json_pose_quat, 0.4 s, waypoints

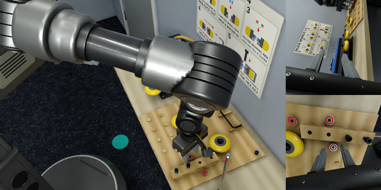R 234 -555 779, 0 0 -100, -95 32 0, 36. L 409 -39 882, 13 -99 0, 0 0 -100, 46. Camera -185 -747 1605, 52 43 -74, 51 -85 -13
{"right": {"position": [0.234, -0.555, 0.779], "rotation": [0.002, 0.584, -0.812, -0.001], "gripper": 0.036}, "left": {"position": [0.409, -0.039, 0.882], "rotation": [0.048, -0.046, 0.706, -0.705], "gripper": 0.046}}

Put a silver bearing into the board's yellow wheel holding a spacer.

{"right": {"position": [0.234, -0.554, 0.764], "rotation": [0.001, 0.584, -0.812, -0.001]}, "left": {"rotation": [0.048, -0.045, 0.706, -0.705]}}
